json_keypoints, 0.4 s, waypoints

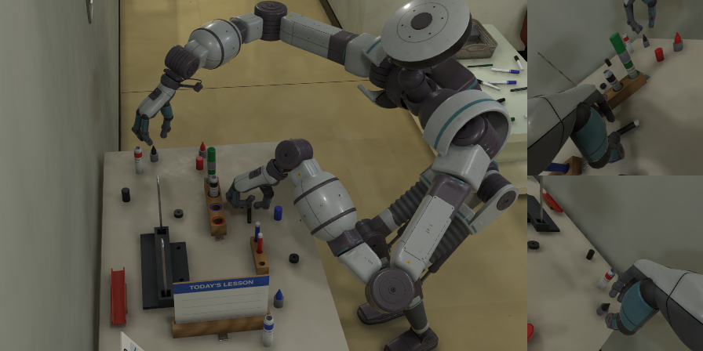R 819 -396 89, 1 0 -100, 99 17 1, 34, tips 22 31 153, 34 85 155, 9 85 154. L 655 -23 29, 0 0 -100, -92 39 0, 12, tips 24 -36 134, 26 -81 135, 8 -54 93. Base. Camera 1307 1384 1384, -35 -70 -62, -91 41 4
{"right": {"points": [818.2, -395.8, 209.1, 792.3, -400.2, 88.9, 845.3, -391.0, 89.2], "thumb": [21.7, 30.7, 152.9], "index": [34.2, 84.8, 154.8], "middle": [9.4, 84.9, 154.2]}, "left": {"points": [654.8, -23.1, 148.9, 640.4, -17.2, 28.9, 669.7, -29.7, 29.0], "thumb": [24.1, -35.5, 133.6], "index": [26.0, -81.1, 134.9], "middle": [8.5, -54.4, 92.8]}, "base": [0.0, 0.0, 0.000]}

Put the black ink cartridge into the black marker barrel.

{"right": {"points": [818.2, -395.8, 209.2, 792.3, -400.2, 89.0, 845.3, -391.1, 89.3], "thumb": [21.8, 30.6, 152.8], "index": [34.1, 84.9, 154.8], "middle": [9.3, 85.0, 154.2]}, "left": {"points": [654.5, -22.8, 113.2, 640.2, -17.0, -6.9, 669.5, -29.6, -6.7], "thumb": [23.9, -35.0, 133.2], "index": [26.0, -81.1, 134.7], "middle": [8.4, -53.7, 92.9]}, "base": [-0.1, -0.1, 0.000]}
